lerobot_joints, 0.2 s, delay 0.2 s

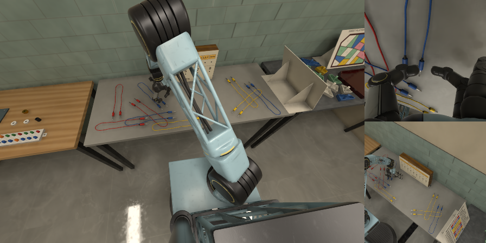R joints -34 41 -18 100 14 45 61, 684 237 39, -5 -5 -100, 64 -77 1, 26, tips 0 -26 158, 30 123 159, 0 23 160, -30 123 159. Torso joints 494. Base. Camera 8 194 781, 52 -8 -85, -14 -99 0
{"j1.pos": -34.4, "j2.pos": 41.4, "j3.pos": -17.7, "j4.pos": 99.5, "j5.pos": 13.8, "j6.pos": 45.2, "j7.pos": 60.8, "grip.pos": 17, "thumb_x.pos": 0.0, "thumb_y.pos": -25.9, "thumb_z.pos": 157.7, "index_x.pos": 30.3, "index_y.pos": 122.9, "index_z.pos": 158.7, "middle_x.pos": 0.0, "middle_y.pos": 23.4, "middle_z.pos": 160.4, "ring_x.pos": -30.3, "ring_y.pos": 122.7, "ring_z.pos": 158.8, "t1.pos": 494.2, "forward.pos": 0.0, "left.pos": 0.0, "turn_left.pos": 0.0}

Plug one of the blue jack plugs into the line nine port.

{"j1.pos": -34.0, "j2.pos": 41.7, "j3.pos": -17.2, "j4.pos": 99.9, "j5.pos": 13.8, "j6.pos": 44.3, "j7.pos": 59.8, "grip.pos": 17, "thumb_x.pos": 0.0, "thumb_y.pos": -26.2, "thumb_z.pos": 157.9, "index_x.pos": 30.3, "index_y.pos": 125.3, "index_z.pos": 156.3, "middle_x.pos": 0.0, "middle_y.pos": 23.6, "middle_z.pos": 160.3, "ring_x.pos": -30.3, "ring_y.pos": 124.8, "ring_z.pos": 156.8, "t1.pos": 494.1, "forward.pos": 0.0, "left.pos": 0.0, "turn_left.pos": 0.0}
